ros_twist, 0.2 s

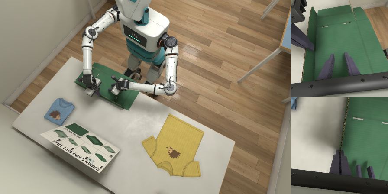R 583 -33 46, -1 0 -100, -99 -16 1, 2. L 475 2 37, 10 -60 -79, -99 -16 -1, 35. Base. Camera 748 524 1196, -30 -20 -93, -60 80 3

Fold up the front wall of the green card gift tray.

right_twist: {linear: {x: 0.000, y: 0.000, z: 0.000}, angular: {x: 0.00, y: 0.00, z: 0.00}}
right_gripper: {position: 0.000}
left_twist: {linear: {x: -0.001, y: 0.000, z: -0.041}, angular: {x: 0.00, y: 0.00, z: 0.00}}
left_gripper: {position: 0.035}
cmd_vel: {linear: {x: 0.000, y: 0.000}, angular: {z: 0.00}}
